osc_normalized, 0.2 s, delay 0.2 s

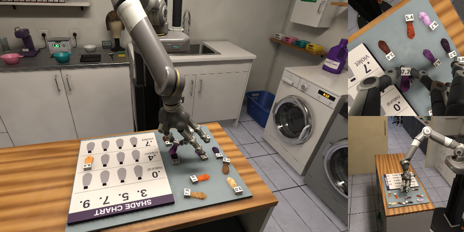R 584 -6 89, -16 18 -97, 61 79 4, 21, tips 0 -24 175, 30 114 165, 0 20 178, -30 114 165. Base. Camera 1218 -208 617, -81 24 -53, 26 97 4

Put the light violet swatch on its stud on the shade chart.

[-0.046, -0.172, 0.000, -0.002, -0.001, -0.377, 0.92, 0.000, 0.000, 0.000, 0.000, -0.032, 0.021, 0.000, 0.000, 0.000, 0.000, -0.032, 0.021, 0.000, 0.000, 0.000]
